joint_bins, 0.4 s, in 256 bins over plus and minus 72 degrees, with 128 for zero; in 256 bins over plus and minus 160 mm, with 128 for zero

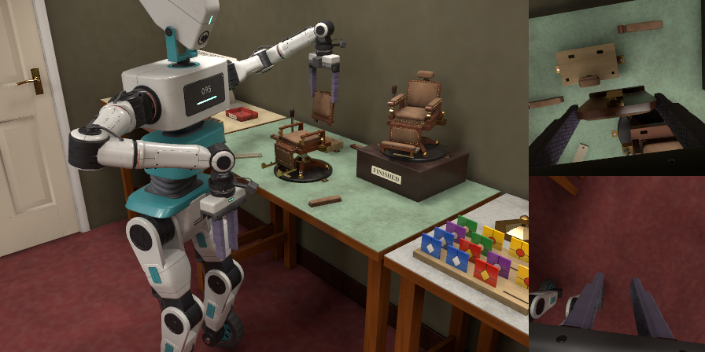R joints 94 64 -106 114 -93 78 -126, 406 -303 53, 0 0 -100, -8 -100 0, 40. L joints 106 99 -80 100 92 -116 67, 290 566 240, 0 1 -100, 91 -41 0, 111. Torso joints 395. Base. Camera 1087 -1219 753, -48 78 -40, 86 51 -4

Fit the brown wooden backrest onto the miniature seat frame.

128 128 128 128 128 128 128 80 74 124 184 136 140 128 144 202 128 128 128 128
